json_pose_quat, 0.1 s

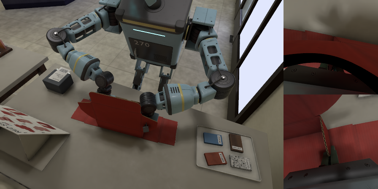R 513 -124 18, 37 3 -93, 8 -100 0, 3. L 509 110 17, 0 -1 -100, 4 -100 1, 14. Base. Camera 936 205 778, -63 -18 -76, -32 95 4
{"right": {"position": [0.513, -0.124, 0.018], "rotation": [0.006, -0.981, -0.039, -0.188], "gripper": 0.003}, "left": {"position": [0.509, 0.110, 0.017], "rotation": [0.004, 1.000, 0.018, -0.001], "gripper": 0.014}, "base": [0.000, 0.000, 0.000]}

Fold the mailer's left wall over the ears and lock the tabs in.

{"right": {"position": [0.514, -0.125, 0.007], "rotation": [0.006, -0.982, -0.040, -0.184], "gripper": 0.004}, "left": {"position": [0.509, 0.110, 0.036], "rotation": [0.004, 1.000, 0.018, -0.003]}}
